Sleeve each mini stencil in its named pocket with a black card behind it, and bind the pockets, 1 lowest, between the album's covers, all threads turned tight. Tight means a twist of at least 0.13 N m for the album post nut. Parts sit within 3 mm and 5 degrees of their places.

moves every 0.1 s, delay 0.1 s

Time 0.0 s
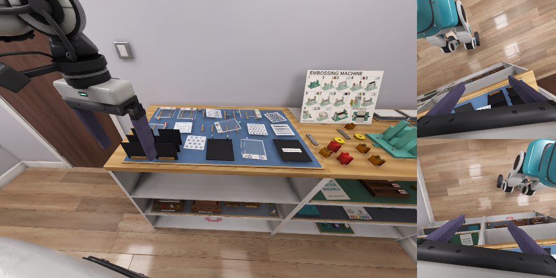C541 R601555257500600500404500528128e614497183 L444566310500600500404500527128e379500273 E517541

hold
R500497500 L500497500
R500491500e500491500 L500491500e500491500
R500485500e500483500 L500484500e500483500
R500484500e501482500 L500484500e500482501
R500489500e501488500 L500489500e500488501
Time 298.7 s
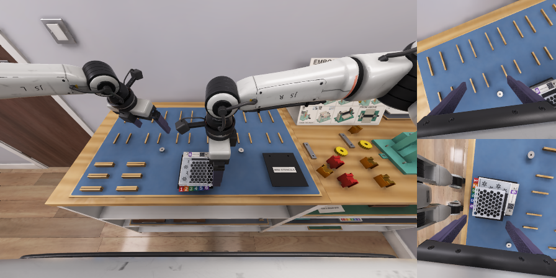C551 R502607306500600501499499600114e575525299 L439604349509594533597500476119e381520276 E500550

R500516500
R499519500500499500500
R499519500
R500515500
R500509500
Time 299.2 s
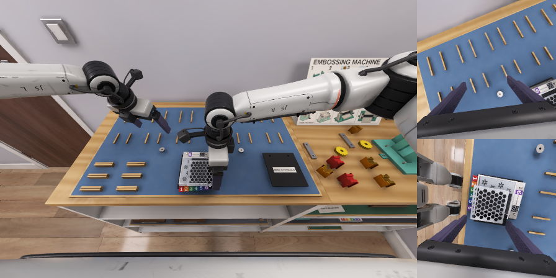C551 R502616306500600500498500600114e574530300 L439604349509594533597500476119e381520276 E500550

R500505500
hold
hold
R500500500500500500482
hold
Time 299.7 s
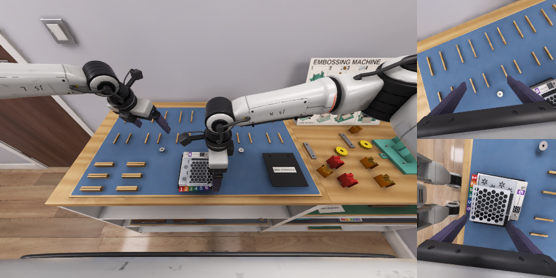C551 R501618306500600500498500600114e574531300 L439604349509594533597500476119e381520276 E500550

hold
hold
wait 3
R501500500500500500496
hold
R500500500
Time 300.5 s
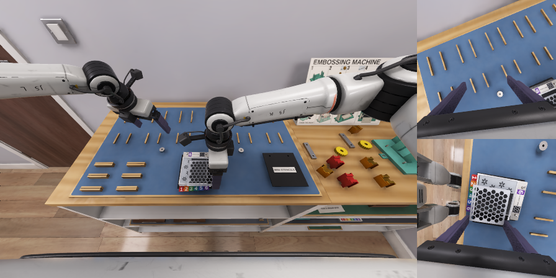C551 R502618306500600500498500600099e574531300 L439604349509594533597500476119e381520276 E500550

hold
hold
R500497500
R500493501e502492499
R503487505500500501500
R507484510500500503500
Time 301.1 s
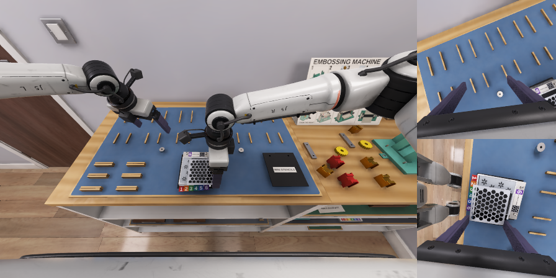C551 R502615306500600500498500600099e574529300 L439604349509594533597500476119e381520276 E500550

R513487522500500506500
R519492532499500508500 L500500500
R523496538499500510500
R523499538500500510500
R517500528501500508500
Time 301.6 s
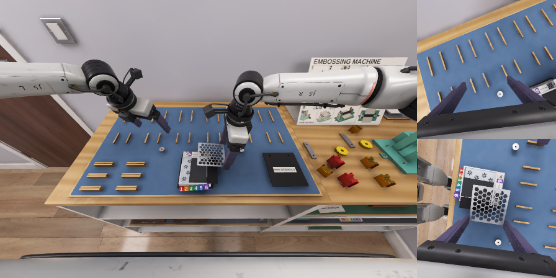C551 R511610322486599499498501600099e588530296 L439604349509594533597500476119e381520276 E500550

R510500518501500504500
R505500509500500502500
R502500504500500501500
hold
hold
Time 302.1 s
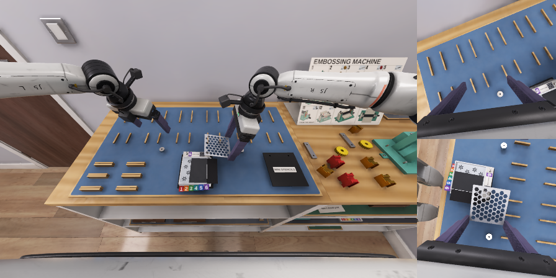C551 R515610329479598499498501600099e594533293 L439604349509594533597500476119e381520276 E500550

R500500500
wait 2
R502500494500500498500
R505499486500500495500
R508499475500501490500
R511499467499501487500
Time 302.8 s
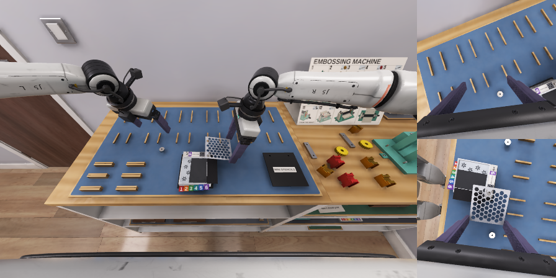C551 R517610325484599499498500600099e594532293 L439604349509594533597500476119e381520276 E500550

R511502466499500486500e490485504
R511507469500500487500
R508512478500501491500
R504514487499501495500
R502511494499500498500
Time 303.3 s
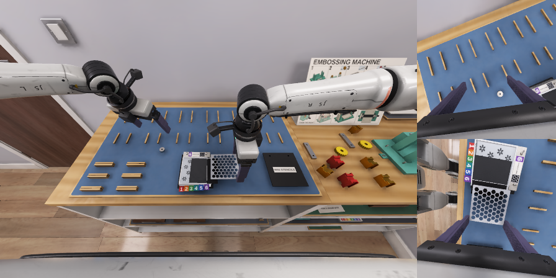C550 R522614310506600500500500600099e590527294 L439604349509594533597500476119e381520276 E500550

R500506499
hold
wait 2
R499501500
R499502500
R497503500
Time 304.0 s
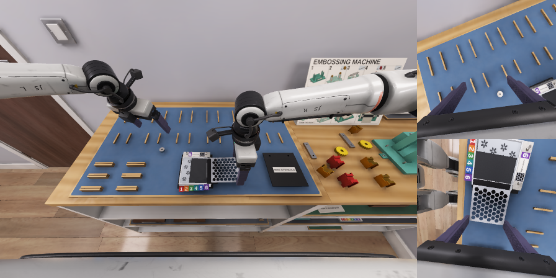C551 R522616309507600499500501600099e588528295 L439604349509594533597500476119e381520276 E500550

R494503500
R492502500
R490501500
R488501500
R487501500
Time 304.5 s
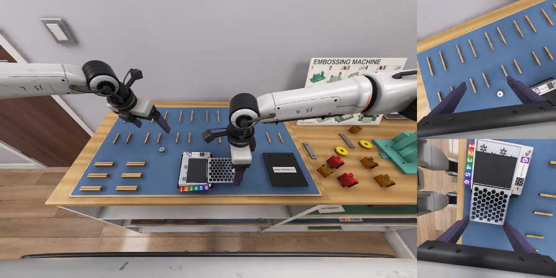C551 R519617309507600499500501600099e585529297 L439604349509594533597500476119e381520276 E500550

R486501500
R484501500
R483501500
R483501500
R484501500
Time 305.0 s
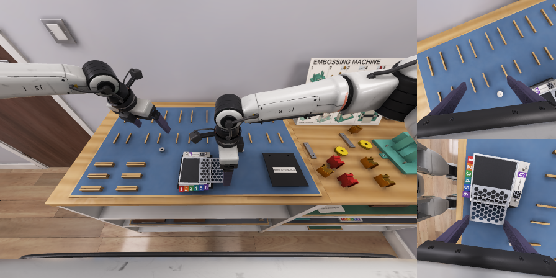C551 R510618309507600499500501600099e577530299 L439604349509594533597500476119e381520276 E500550

R486501500
R489501500
R493500500
R496500500
hold
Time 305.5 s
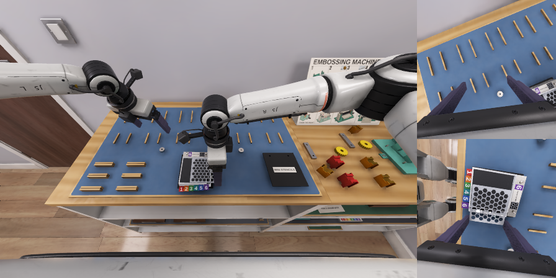C550 R504618309507600499500501600099e571531301 L439604349509594533597500476119e381520276 E500550

R500500500
hold
R500500500501500500513
hold
hold
hold
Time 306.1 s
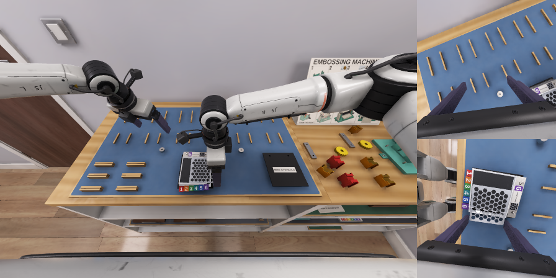C551 R503618309507600500500500600112e571531301 L439604349509594533597500476119e381520276 E500550

hold
R501498500500500501500
R503496500
R507495500500501503500
R510496500500501504500
R512499499500500504500
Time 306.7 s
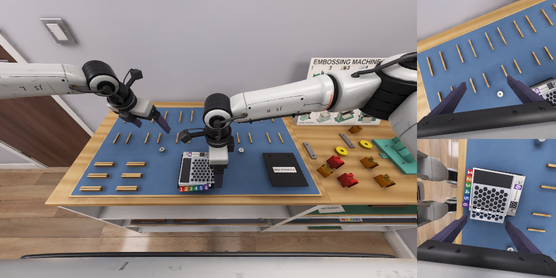C551 R504617309505600500500500600112e574530300 L439604349509594533597500476119e381520276 E500550

R511502499500500503460
R506503499500500502460
R500504500500500501460
R495503500500500500460
R491501500500500499480
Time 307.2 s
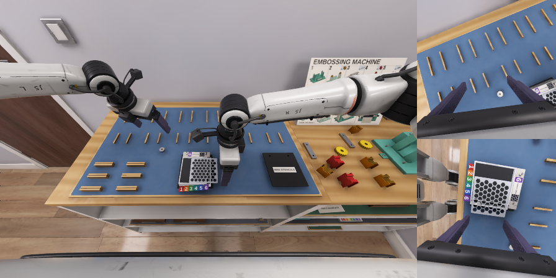C550 R509617308499600500500500600087e581531298 L439604349509594533597500476119e381520276 E500550

R489500500
R488500500
R488500501
R488500500
R490500500
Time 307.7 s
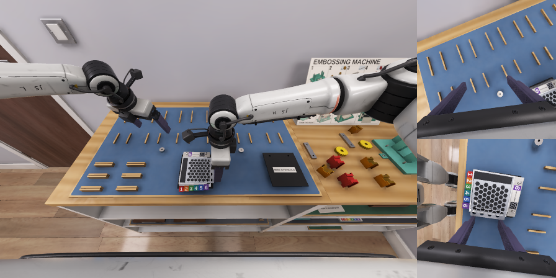C551 R503618308500600500500500600067e575532300 L439604349509594533597500476119e381520276 E500550

R492500500
R494500500
R496500500
R498500500
hold
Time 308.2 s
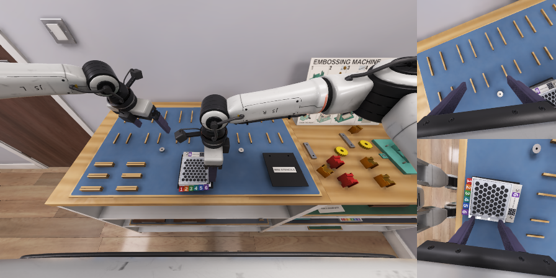C551 R499618308500600500500500600067e571532301 L439604349509594533597500476119e381520276 E500550

hold
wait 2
R500497500 L501501497500502501465
R502494501 L504502494499506503500
R505488503500502501500e506490498 L507502490498510504500
R508483506501505501500 L510503486498513505500
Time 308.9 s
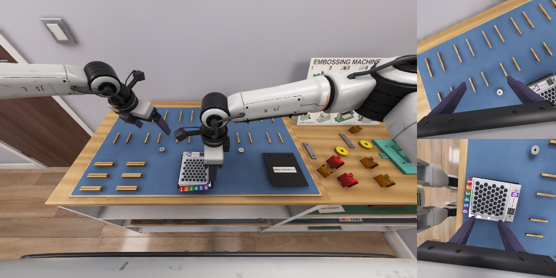C550 R499616309500600500501500600067e572532301 L440605347508594532595502470112e382520276 E500550

R515482511502509501500 L511504483497516506500
R522484517502513502500 L511504482496517506500
R528487521503516503500 L512504482496517506500
R531490523503518503500 L512504483497517506500
R532491524503518503500 L512504482497517505500e509495506
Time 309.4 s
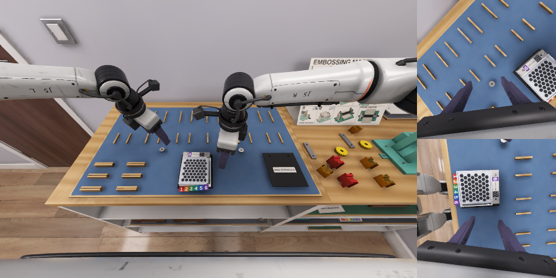C551 R508608316497600504520496598067e583526297 L446607339506597525583509445084e384519278 E500550

R532491524503518503500 L512504482496517505500
R532491523503518504500 L512504482496517504500
R531491523503518504500 L511504482496517504500
R531490523503518504500 L511504483496517504500
R531490524503518504500 L512504483496517504500
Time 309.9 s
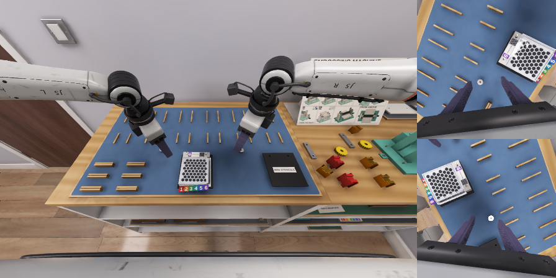C550 R528602330492599513556494583067e599526289 L453609328504599516556511418084e388517282 E500550

R532490524503518505500 L512504482496517503500
R532490523502517505500 L511504482495517503500
R530491522502516505500e514498487 L511503482495518503500
R527492521502516505500 L511504483496518502500
R521494515501512504500 L512505483496517502500
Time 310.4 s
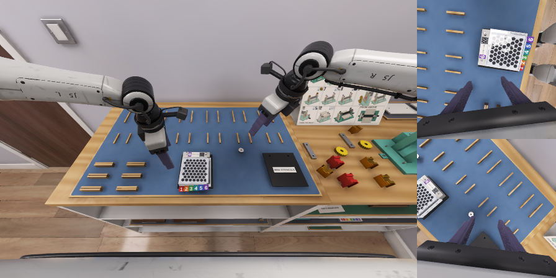C551 R545597343487597520580498560067e609526281 L459611318501600507525506403084e393517285 E500550

R513496510501507502500 L511506484496515502500
R506498505501503501500 L509512487496512501500e510503507
R502499502 L507518491497509500500
L507521496
L506521499500501500500
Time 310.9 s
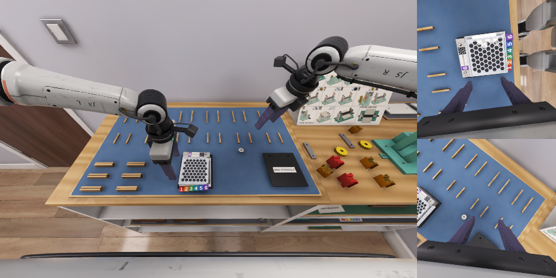C550 R550595347486596523586501551067e612526279 L465618311500600500501500400084e399520289 E500550

L505515500
L505507500
L504502500
hold
hold
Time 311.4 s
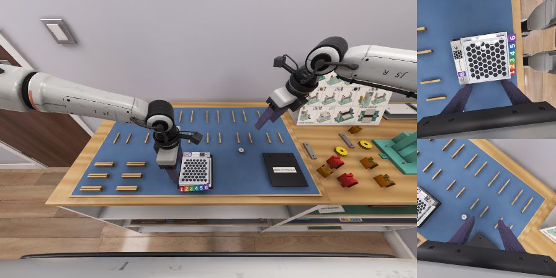C550 R550595347486596523586500552067e612526279 L467623311500600500501500400085e402523292 E500550

L502500500
hold
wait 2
R504502497500498500493 L500499501
R508503493499495499500 L498495501
R514505488499490499500 L497486500
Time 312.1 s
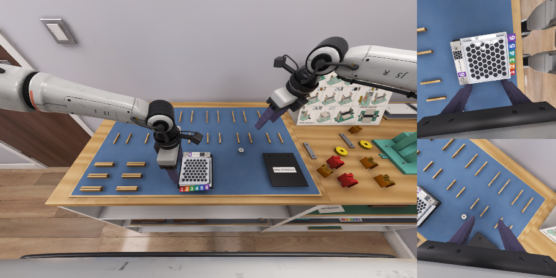C551 R550596347486596522585500553067e612526278 L467623311500600500501500400085e402523292 E500550

R518507484499486500500 L498479500
R522508481499484500500 L507476500500500499500
R523508481499483500500 L519477500500500498475
R523509481499483500500 L533485500500500497500e521493508
R523509480499483500500 L544493501500500496500e530497512
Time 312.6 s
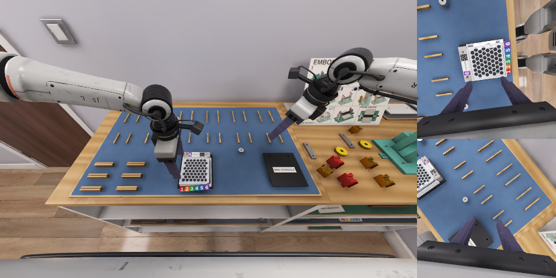C550 R561599338482597517569500573060e620530269 L470612311502600501501501400084e402519291 E500550

R523509480500482500500 L550498501500500495500e533502513
R523508481500482500500 L552499500500500494500
R523508481500483500500 L551500501500500494500
R523508481500483501500 L551500501500500494500
R523508480500482501500 L552500501500500493500
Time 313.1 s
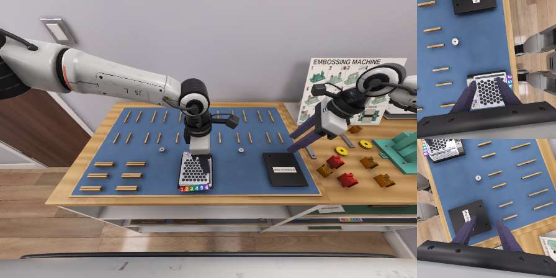C550 R572603329477597511544500590060e627533257 L494610312509600500501500400059e420520297 E500550

R523508480500482501500 L552500500500500494500
R523508481500483502500 L551499501501500494500
R522509482501484502500 L551499501501500494500
R519510485501486501500 L551500501500500494500e536508499
R514511488500489501500 L549501500500500494500
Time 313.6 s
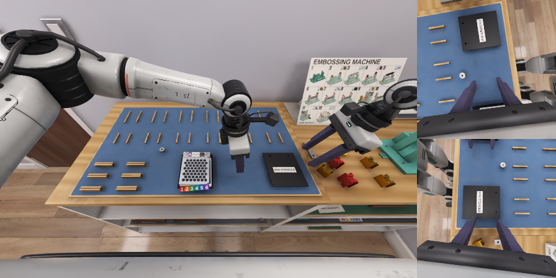C551 R586608317471596503509500600060e632536245 L525610313521598500501500400059e439525300 E500550

R508509493500494501500 L541502501501499494500
R503507498 L531505501501500496500
L517506501501500498500
R500501500 L507506500
L501503501500500499500
